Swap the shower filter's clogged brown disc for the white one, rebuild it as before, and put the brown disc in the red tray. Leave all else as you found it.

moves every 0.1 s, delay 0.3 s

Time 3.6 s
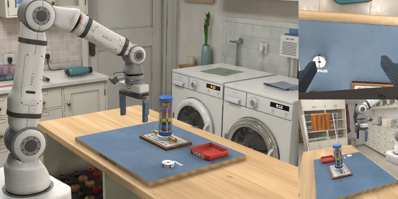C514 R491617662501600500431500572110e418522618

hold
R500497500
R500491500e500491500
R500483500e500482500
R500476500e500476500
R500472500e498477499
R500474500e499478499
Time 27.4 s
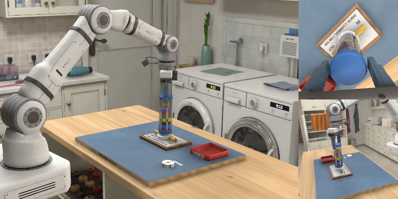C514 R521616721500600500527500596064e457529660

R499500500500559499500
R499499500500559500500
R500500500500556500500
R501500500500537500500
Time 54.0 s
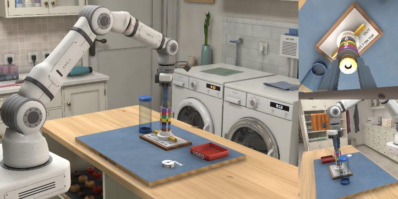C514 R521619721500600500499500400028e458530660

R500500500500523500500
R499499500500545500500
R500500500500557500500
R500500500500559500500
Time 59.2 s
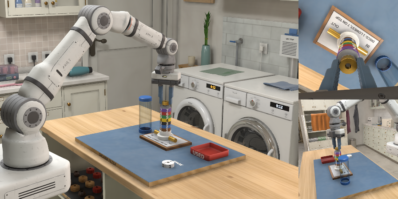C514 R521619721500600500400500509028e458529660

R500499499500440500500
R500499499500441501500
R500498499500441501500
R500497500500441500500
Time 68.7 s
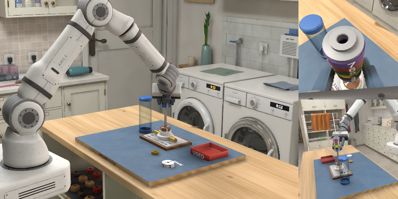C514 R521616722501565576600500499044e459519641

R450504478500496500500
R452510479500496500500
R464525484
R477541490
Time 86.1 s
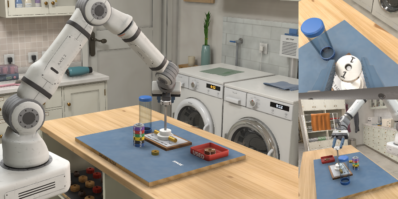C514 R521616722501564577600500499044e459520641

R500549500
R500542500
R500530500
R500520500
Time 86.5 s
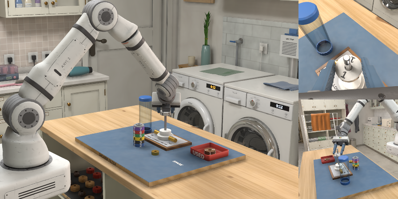C514 R521633722501564577600500499044e467528646

R500509500
hold
hold
R500500500500500500518
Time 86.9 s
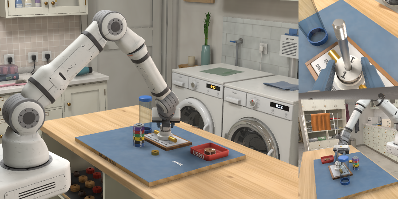C514 R522644722501564577600500499044e471533648

hold
hold
hold
hold
hold
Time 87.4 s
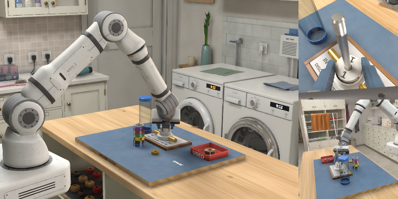C514 R522644722501564577600500499050e471534648

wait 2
R499497489
R499493477
R499488463
R498486455
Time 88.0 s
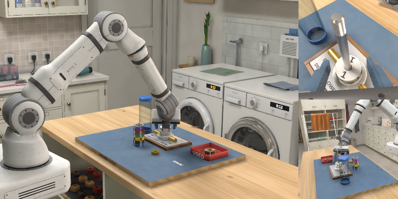C514 R522644722501564577600500499062e471534648

R490488457500499500500
R481491465500498500500
R465496476500497500500
R453499483500496500500
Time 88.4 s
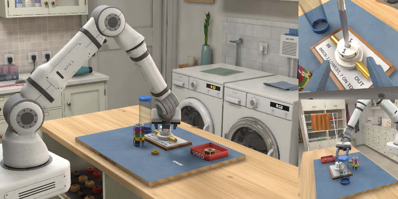C514 R521640707501564577600500499062e470528641

R450500487500496500500
R455500490500496500500
R469500498500497501500
R483500506
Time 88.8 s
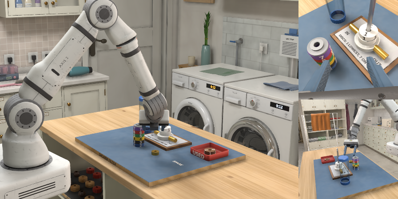C514 R506638697498564577600500503062e465522634

R493501507
hold
hold
hold
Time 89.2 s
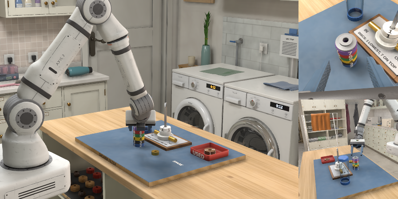C514 R495638697495564577600500506062e460518634

R500506505
R500513509
R500523515
R500529520
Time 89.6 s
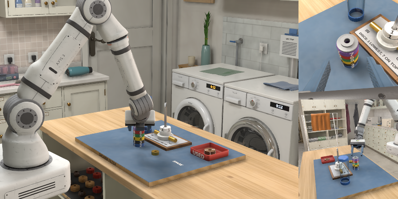C514 R495639697495564577600500506062e460518635

R499531521
R499529519
R499522514
R499515509
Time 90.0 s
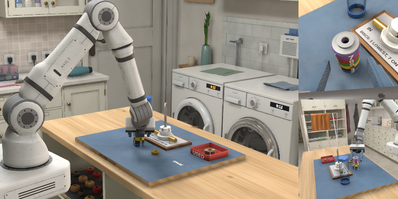C514 R495648704495564577600500506062e465524641

R500507505
hold
R500499500
hold
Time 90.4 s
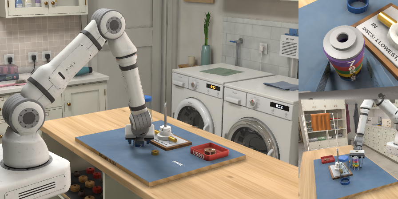C514 R494657709495564577600500506062e470531648

hold
hold
R500500500499500500471
hold
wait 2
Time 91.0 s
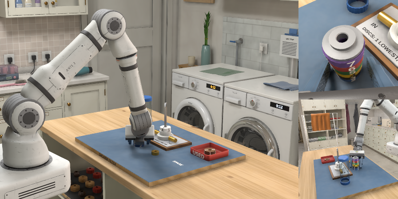C514 R494657709495564577600500506062e470532648

hold
hold
hold
hold
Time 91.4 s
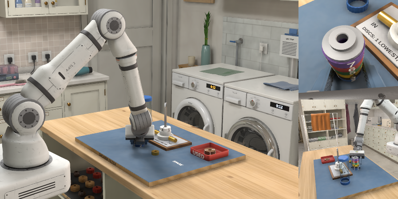C514 R494657709495565576600500506044e470532648

R500489500
R500477500
R500461500
R499451500
R500445500
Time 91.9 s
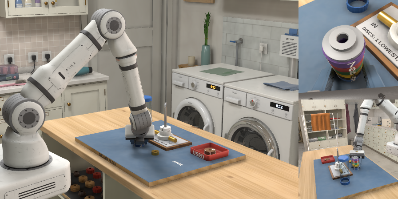C514 R494654709495565576600500506044e467529647

R500443500
R501443500
R503444501
R513451506
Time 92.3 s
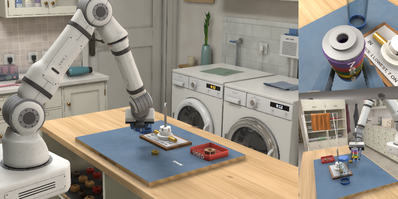C514 R494635709495565576600500506044e454516639

R525461512501502500500
R539477518501503500500
R547490521500504500500
R548498521500503500500
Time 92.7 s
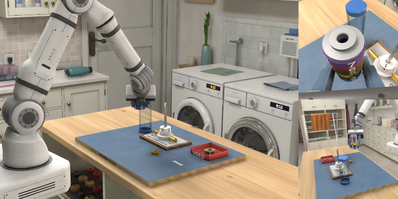C514 R496615710495565576600500506044e445509633

R543502519500503500500
R529507513501503499500
R516511507
R505509502
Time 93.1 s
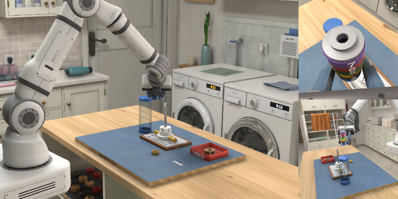C514 R513609718498565576600501502044e451514637

hold
hold
hold
R500505499
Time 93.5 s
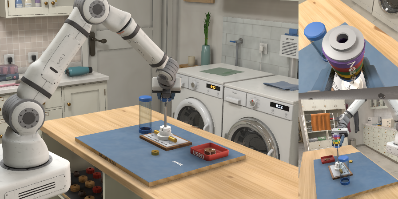C514 R521613722501564577600500499044e457518640

R500511499
R500510500
hold
hold
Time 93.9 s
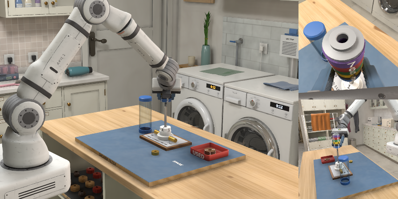C514 R521614722501564577600500499044e458519641

hold
R500510500
R500521500
R500534500
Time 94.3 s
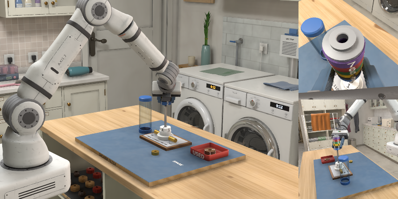C514 R522616722501564577600500499044e459520641

R500540500
R500541500
R500536500
R500527500
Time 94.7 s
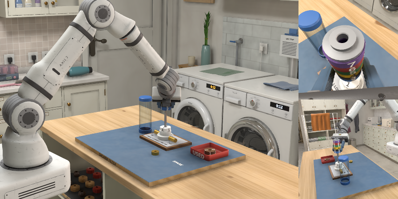C514 R521623722501564577600500499044e462523643

R500519500
R500509500
hold
hold
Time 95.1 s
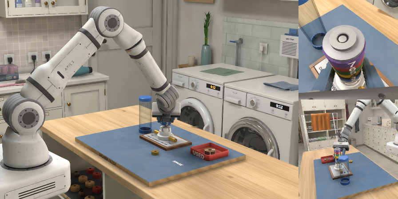C514 R521639722501564577600500499044e470531647

R500500500499500500518
hold
R500500500500500500500
hold
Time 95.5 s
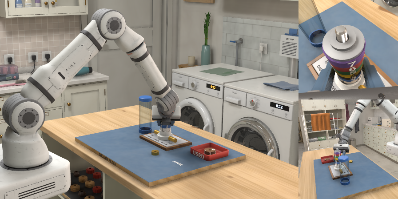C514 R522641722501564577600500499044e470532647

hold
hold
hold
hold
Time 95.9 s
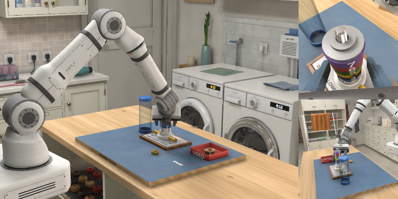C514 R522641722501564577600500499062e470532647

R500496491
R499492481
R498487468499498500500
R496487463497494500500
R492493465491484499500
R487501471485473498500
R484508475480463495500
